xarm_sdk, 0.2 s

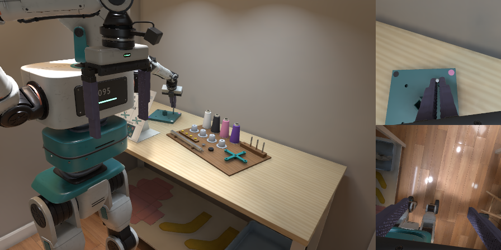R 410 -163 458, 0 0 -100, 0 -100 0, 128. L -239 875 84, -20 42 -88, 90 44 0, 7. Base. Camera 849 -547 701, -51 76 -39, 81 58 6
right.set_servo_cartesian([409.8, -162.5, 457.7, -179.9, 0.0, -0.1])
right.set_gripper_position(850)
left.set_servo_cartesian([-239.5, 875.1, 83.6, 179.9, -28.0, 116.0])
left.set_gripper_position(44)
base.move(0.0, 0.0, 0.0)

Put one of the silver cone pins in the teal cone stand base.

right.set_servo_cartesian([409.8, -162.4, 457.7, -179.9, 0.0, -0.1])
left.set_servo_cartesian([-238.9, 875.2, 78.6, 180.3, -28.0, 115.9])
left.set_gripper_position(0)
base.move(0.2, 0.0, 0.0)
